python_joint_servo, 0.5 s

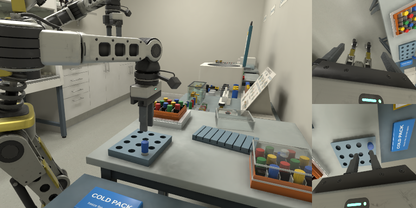R joints 107 100 -109 112 -93 88 -116, 308 -471 104, 0 1 -100, -78 -63 -1, 32. L joints 119 17 -89 88 117 -100 73, 402 27 326, 0 0 -100, 0 -100 0, 110. Torso joints 434. Base. Camera 25 -983 337, 50 82 -28, 86 -51 3
right.servo_j([1.863, 1.737, -1.911, 1.961, -1.630, 1.537, -2.017])
right.gripper.move(0.032)
left.servo_j([2.072, 0.304, -1.560, 1.539, 2.050, -1.738, 1.279])
left.gripper.move(0.110)
torso.move(0.434)
base.move(0.000, 0.000, 0.000)

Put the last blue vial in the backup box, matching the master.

right.servo_j([1.855, 1.796, -1.955, 1.936, -1.666, 1.493, -2.093])
